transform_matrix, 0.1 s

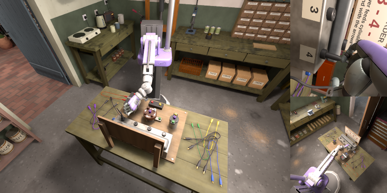R 732 -139 1001, 12 -87 -48, 99 10 6, 20, tips 17 21 106, 17 75 106, 6 36 87, -8 32 78, -18 32 70. Base. Camera 1309 93 1762, -69 -9 -72, -10 99 -2
matrix: -0.001 0.993 0.115 0.732 0.486 0.101 -0.868 -0.139 -0.874 0.055 -0.482 1.001; gripper: 0.020; thumb: 0.017 0.021 0.106; index: 0.017 0.075 0.106; middle: 0.006 0.036 0.087; ring: -0.008 0.032 0.078; little: -0.018 0.032 0.070
base: 0.000 0.000 0.000

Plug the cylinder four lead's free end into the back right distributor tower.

matrix: 0.106 0.994 0.012 0.698 0.523 -0.046 -0.851 -0.161 -0.846 0.096 -0.525 0.998; thumb: 0.016 0.020 0.106; index: 0.016 0.075 0.105; middle: 0.006 0.036 0.086; ring: -0.009 0.031 0.077; little: -0.018 0.033 0.070
